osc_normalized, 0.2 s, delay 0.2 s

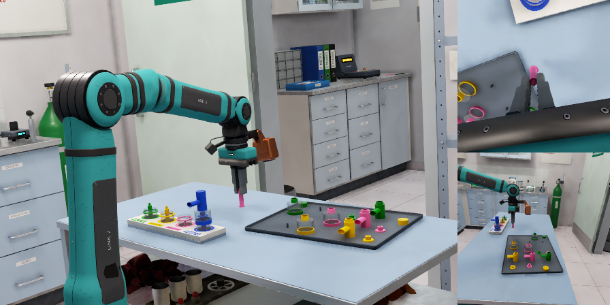R 649 72 109, 0 -1 -100, 8 100 -1, 12. Camera -708 -1081 530, 74 65 -17, 65 -76 -8

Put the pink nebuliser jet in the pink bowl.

[-0.193, 0.205, 0.006, 0.000, 0.000, 0.000, 0.86]
